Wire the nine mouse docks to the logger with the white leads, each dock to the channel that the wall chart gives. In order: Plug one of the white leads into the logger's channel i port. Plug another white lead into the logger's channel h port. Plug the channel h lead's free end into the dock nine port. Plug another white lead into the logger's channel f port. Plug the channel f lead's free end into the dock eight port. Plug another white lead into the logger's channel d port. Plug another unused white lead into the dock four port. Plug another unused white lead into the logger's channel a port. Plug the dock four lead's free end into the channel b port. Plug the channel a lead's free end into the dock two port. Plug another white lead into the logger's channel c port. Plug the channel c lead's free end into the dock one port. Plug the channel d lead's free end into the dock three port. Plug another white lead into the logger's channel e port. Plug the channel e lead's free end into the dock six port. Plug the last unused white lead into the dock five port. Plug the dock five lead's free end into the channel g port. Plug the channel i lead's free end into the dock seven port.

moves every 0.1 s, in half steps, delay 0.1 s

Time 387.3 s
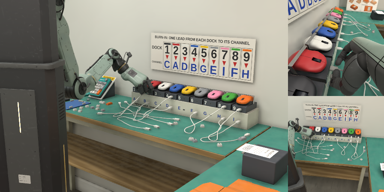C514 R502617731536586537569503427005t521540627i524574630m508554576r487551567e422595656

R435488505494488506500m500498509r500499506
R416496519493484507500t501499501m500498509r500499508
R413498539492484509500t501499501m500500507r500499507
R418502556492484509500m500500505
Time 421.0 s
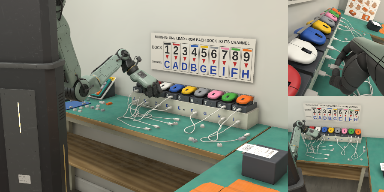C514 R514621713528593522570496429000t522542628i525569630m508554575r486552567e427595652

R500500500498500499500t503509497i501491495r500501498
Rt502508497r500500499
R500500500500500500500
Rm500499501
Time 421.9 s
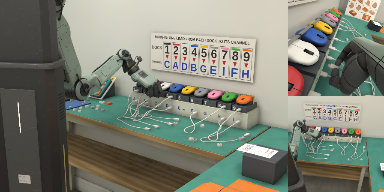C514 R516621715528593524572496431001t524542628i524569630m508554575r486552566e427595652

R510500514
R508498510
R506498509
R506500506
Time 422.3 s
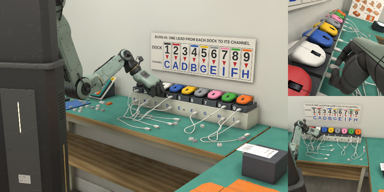C514 R518621718528592525573496432001t524542628i524569630m508554575r486552566e428594654

R506500506
Rt501510495i502490494r500500501
Rt502513494i502488493
Rt503515493i503486492
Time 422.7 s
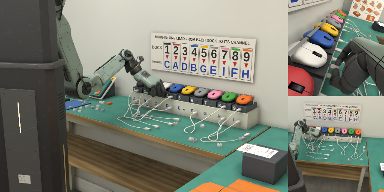C514 R518621718529592525573496432000t523542628i524569630m508554575r486552567e429594654

Rt503516492i503484490
R502500504t503519490i504481488
R503500507503502499500
R503502509506502499500
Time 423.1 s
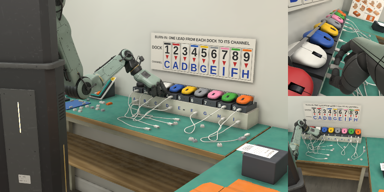C514 R518621718529592526572497431000t522543628i526569631m508554575r486552567e429594654

R505502510t504519490
R506500509503500499500
R507500512
R508500513
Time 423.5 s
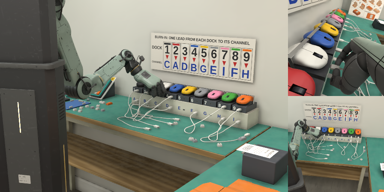C514 R519621719530591528572498431000t521543628i525570630m508554575r486552567e429594654

R507500512
hold
hold
R503500507t503509496i502490495
R501500503t500501500i500499500
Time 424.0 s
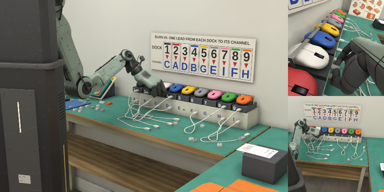C514 R519621719530591528572498431000t521543628i525570630m508554575r486552567e429594654

R499500502t500499500i500501500
R497500501
Rt500499500
R498498499t500499500i500501500
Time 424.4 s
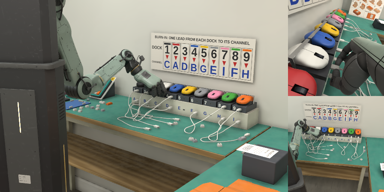C514 R519621719530591528572498431003t521541628i525572631m508554575r486552567e429594654

R498488496t500497499i500502499
R496478495
R493472493t500498500i499502500m500499502r500499502
R492472490t500500501m500499507r500498506
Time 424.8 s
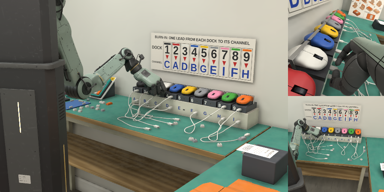C514 R518618719530591528572498431006t521539627i525573630m508554575r486552567e429594654

R492476490t501500501m500500508
R494480491m500500507r500499506
R494488494m500500507r500499506
Rm500498505r500499506
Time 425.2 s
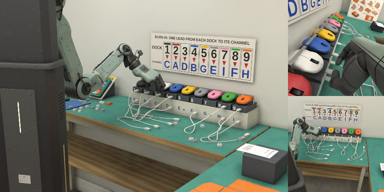C514 R517613717530591528572498431007t522538628i524574631m508553584r486550574e428594653

Rm500499504r500499504
Rm500500502
R502498501
R500490500m500501501r500500501e500490500
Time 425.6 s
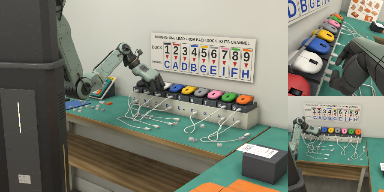C514 R517613717530591528572498431006t522538628i524574631m508552589r486549579e428594653

R500476500e500476500
R500462500e500464500
R500452500e501458503
R500450500e501458503
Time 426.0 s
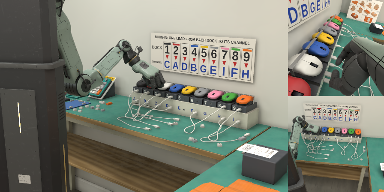C514 R517606717530591528572498431006t522538628i524574631m508552589r486549580e429587654

R500456500e500460500
R500460500e500460500
R500460500e500460500
R498462499e498460499
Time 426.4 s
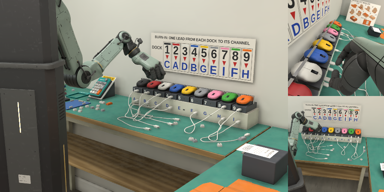C514 R517596717530591528572498431006t522538628i524574631m508552589r486549580e429578654

R498460499e498460499
R500464500e498460499
R500476500e498464496
R500492500
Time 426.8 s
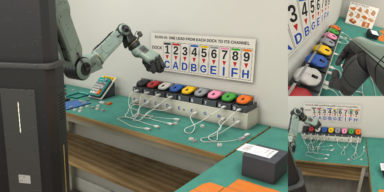C514 R517588717530591528572498431006t522538628i524574631m508552589r486549580e428569654

hold
hold
hold
hold
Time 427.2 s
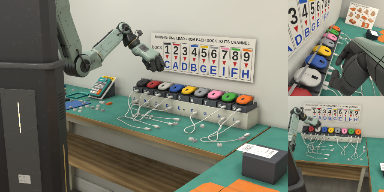C514 R517588717529591528572498431006t522538628i524574631m508552589r486549580e428569653

R502502497500510500500
R503508492500520500500
R510522480499528502500
R518538469499532504500
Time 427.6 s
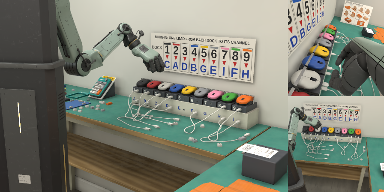C514 R518590714533591524562498422006t522538628i524574631m508552589r486549580e430568656

R523548458501534503500
R524554451501536503500
R525556450501536503500
R526554453501536503500
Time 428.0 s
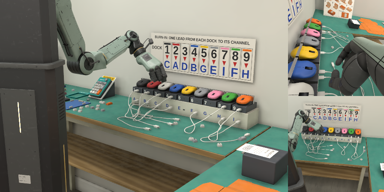C514 R523602704536592515539500408006t522538628i524574631m508552589r486549580e434567656

R526554453501536503500
R526554453501536503500
R526556453502536504500
R527556451502536504500
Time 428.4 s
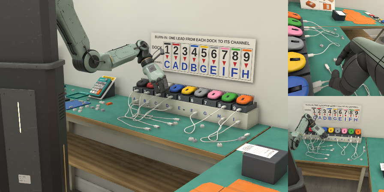C514 R529615693537593506512502401006t522538628i524574631m508552589r486549580e440564658

R526560453501534503500
R523562458502530501500
R513558473502520501500
R506548487500510500500
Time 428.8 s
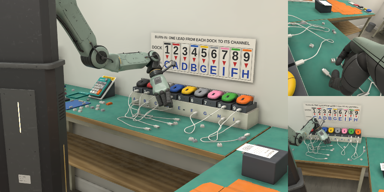C514 R534630683536593499490503401006t522538628i524574631m508552589r486549580e448560660

R501526496
hold
hold
hold
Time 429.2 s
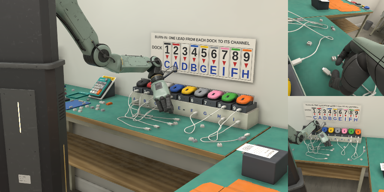C514 R534632683536593499489503401006t522538628i524574631m508552589r486549580e449559660

hold
R514518500502502501500t500498501i500502500
R529536500502504501500
R529540500500504500500
R519540500t500499500
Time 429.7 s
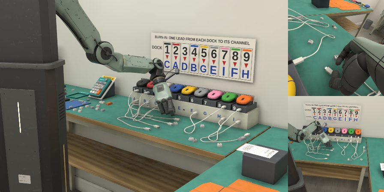C514 R538637683536593498487503401009t522537629i524576631m508553589r486549580e457553665

R507530500500502500500
hold
R500500500
hold
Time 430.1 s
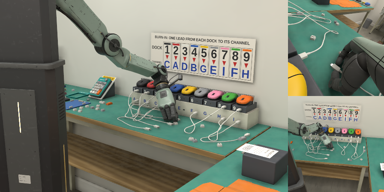C514 R540642683536593498486503401009t522536629i524576631m508553590r486549580e461549667

hold
Rt500503500i500496500
R500498500t500505500i500495500
Ri500495500
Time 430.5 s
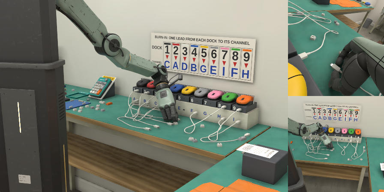C514 R540642683536593498486503401006t522539629i524574631m508553589r486549580e461549667

Ri500495500
Rt500497500i500499500
Rt501504497i501493496m500500498r500500498
Rt502513492i503486491m500500496r500500496
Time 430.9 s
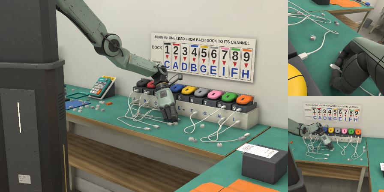C514 R540642683536593498486503401004t522539629i524571631m508553589r486549580e461549667

Rt503519489i504482489
Rm500500496r500500496
Rt503520490i504482490m500500496r500500497
Rm500500496r500500497
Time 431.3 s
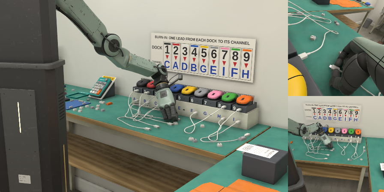C514 R540642683536593498486503401001t522541628i524569630m508553585r486549575e461549667

Rm500500496r500501497
R500496500t503520489m500500496r500501497
R500486500
R500476500500496500500i504482489m500500497r500501497
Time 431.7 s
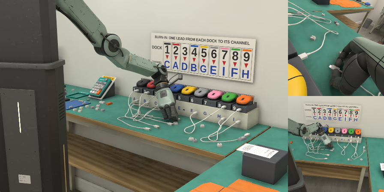C514 R540641683536593498486503401001t522541629i524569630m508553579r486550571e460550666

R501472503500488500500
R502474504497478501500m500501497r500501497
R503476507497470501500
R503480507498466499500
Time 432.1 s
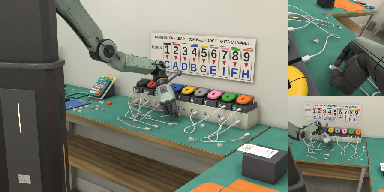C514 R540635684535594501498502400001t522541629i524569630m508553576r486551568e452557661

R505482508498466499500
R505484508497466498500
R505484508497464498500
R503490509498464499500
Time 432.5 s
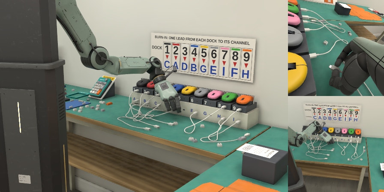C514 R541631686534594509524500403002t522541629i524569630m508554576r486551568e444564655

R505494508498466499500
R505498508498466496500
R505498508498464496500
R505500508498464499500
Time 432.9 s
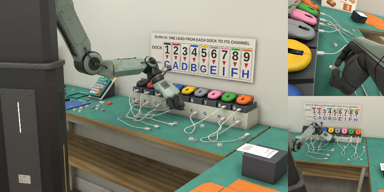C514 R542630688531594517552498415002t522541629i524569630m508554576r486551568e439568649

R506504509499466497500
R506514506499472497500
R502526504500482500500
R501526503501490498500
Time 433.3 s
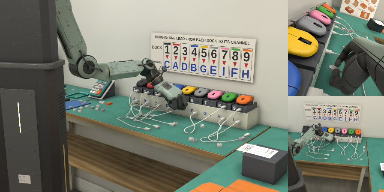C514 R543632690528594522568497427002t522541629i524569630m508554576r486551568e436569645

hold
hold
hold
hold
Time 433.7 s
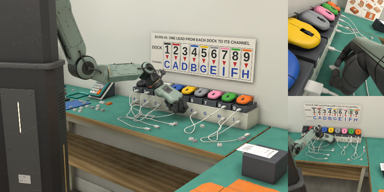C514 R543634690528593523570497429002t522541629i524569630m508554576r486551568e435570645

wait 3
R505500503501492503500
R511498509502484504500
R514496511504480505500
R513496513503478507500
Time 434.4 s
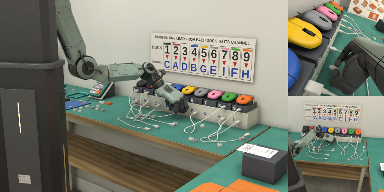C514 R545634692524594526575499434002t522541629i524569630m508554576r486551568e436569644

R511498512502486504500
R511498512
R508500510
R506500509
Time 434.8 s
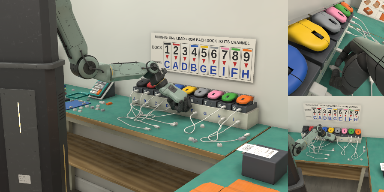C514 R547634694519594529581501441002t522541629i524569630m508554576r486551568e439568645

R506500506
R506500506
hold
hold
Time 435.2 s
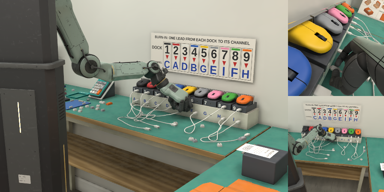C514 R548634695519594529581502441001t522541628i524569631m508554576r486551568e439568646

hold
R502498508498508499500
R502498511498514499500
R506500513500510500500
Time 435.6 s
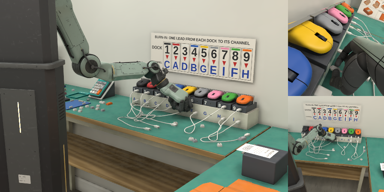C514 R548634695521594527577501436001t521541628i524569631m508554576r486551568e440567647

R507500514500504500500
R509498515
R509496515
hold
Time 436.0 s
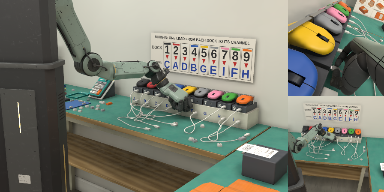C514 R549634696522594526576501435001t520542628i524569631m508554576r486551568e442566649

hold
hold
R505498508500500500500t504514493i503486492r500501500
R501498506t501504498i501496498r500501500
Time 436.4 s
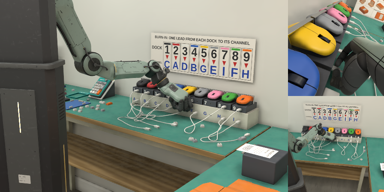C514 R548634696521594526576501435001t520541628i524569631m508554576r486551567e442566649

R499498504t500499500i500501500r500499500
R499500502r500499500
R498500499t500498500
R498498496t500498500i500501500
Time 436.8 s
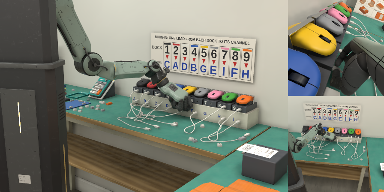C514 R548634697522594526576501435003t520541628i524570631m508554576r486551568e441567648

R496488495t500496500i499504500
R496478495500502500500t500498500m500500501r500500501
R491480492500508500500t501499501i499504500m500499507r500499506
R485490486500516500500
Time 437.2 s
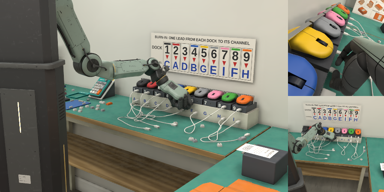C514 R547630695522594526574501433007t521538628i524574631m508553577r486550569e440567648

R479498477500524500500i500500499m500500507r500499507
R476502470500530500500t501500500m500500507r500499506
R475504469500534500500m500500506r500499506
R475504469502534501500m500500503
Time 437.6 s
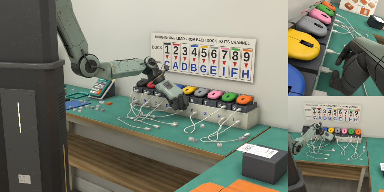C514 R542630689528594521558501419007t522538629i524574630m508553587r486549578e438568647

R475504469502534501500m500500502
R475504469500534500500m500500502
R473504468500532500500
R473504468500532500500
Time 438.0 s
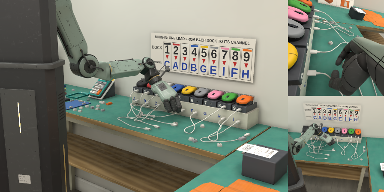C514 R537631682532593515536502407007t522538629i524574630m508552589r486548580e437569647

R475504469499534502500
R475504469499534502500
R475504469500534500500
R476504468500534500500
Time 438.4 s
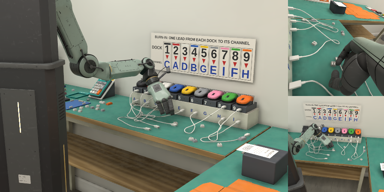C514 R531632675535593506511503401007t522538629i524574630m508553590r486548580e437568648

R477502469502532501500
R478502471502530501500
R481502478500526500500
R486502484499520502500
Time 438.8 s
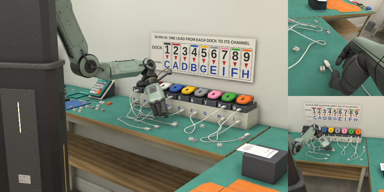C514 R526632668536593499488504401007t522538629i524574630m508553590r486548580e438568647

R492502490499510502500
hold
hold
hold
R516518498t500498500i499503500
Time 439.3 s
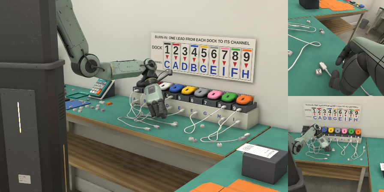C514 R525633667536593497484503401007t522538629i524574630m508553590r486548580e438568648

R528538497
R525542497
R515534495i500501500
R502520487
